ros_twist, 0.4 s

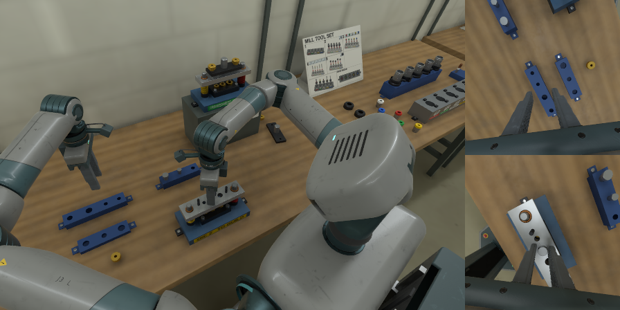R 432 -29 121, 0 0 -100, 69 -72 0, 26. L 680 219 178, 0 0 -100, -87 49 0, 41. Base. Camera 29 303 862, 48 -49 -72, -68 -73 5

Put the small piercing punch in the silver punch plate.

right_twist: {linear: {x: 0.008, y: 0.000, z: 0.037}, angular: {x: 0.00, y: 0.00, z: 0.00}}
right_gripper: {position: 0.026}
left_twist: {linear: {x: 0.000, y: 0.000, z: 0.000}, angular: {x: 0.00, y: 0.00, z: 0.00}}
left_gripper: {position: 0.041}
cmd_vel: {linear: {x: 0.000, y: 0.000}, angular: {z: 0.000}}
